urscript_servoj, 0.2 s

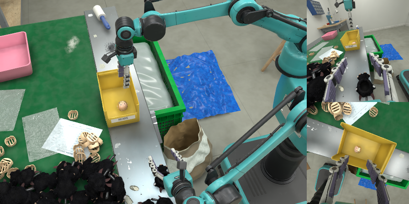R joints 6 62 96 0 84 -13, 796 -263 192, 11 -1 -99, 11 -99 2, 58. L joints 15 70 125 70 99 87, 734 121 162, 10 -94 -33, -99 -10 1, 72. Torso joints 124. Camera 896 653 1132, -15 -62 -77, -97 26 -1
servoj([0.1114, 1.0900, 1.6773, -0.0002, 1.4602, -0.2198]) # right
rq_move(127) # right
servoj([0.2635, 1.2267, 2.1867, 1.2277, 1.7206, 1.5193]) # left
rq_move(96) # left
set_torso([0.124])

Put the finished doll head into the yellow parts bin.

halt
